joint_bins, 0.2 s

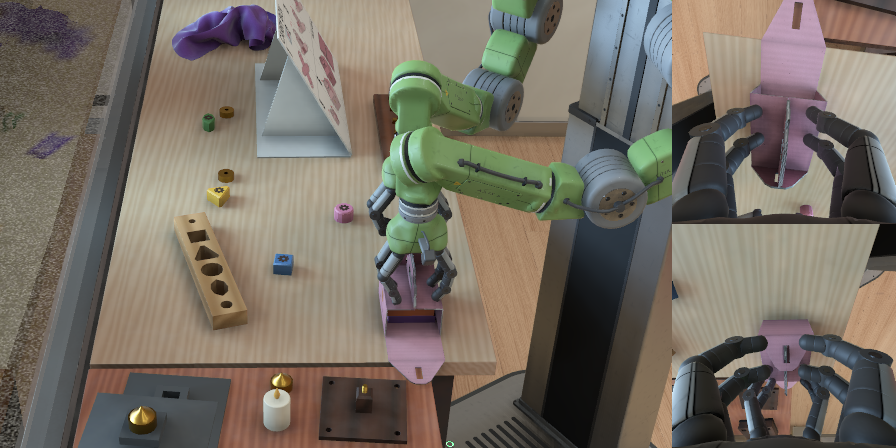R joints -20 -40 66 96 121 154 -10, 360 -69 113, 9 13 -99, -85 52 0, 30, tips 18 -23 130, 18 23 130, -18 23 130, -18 -23 131. L joints -28 -24 74 60 123 146 -57, 408 14 74, -4 0 -100, 89 -46 -4, 48, tips 18 32 146, 18 -32 146, -18 -32 146, -18 32 146. Torso joints 706. Base. Camera 1355 1088 1175, -49 -66 -57, -82 57 3

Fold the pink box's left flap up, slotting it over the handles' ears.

128 123 135 122 134 120 134 61 128 128 128 128 128 128 128 128 128 128 128 128 137 128 130 126 132 128 118 96 128 128 128 128 128 128 128 128 128 128 128 128 128 128 128 128
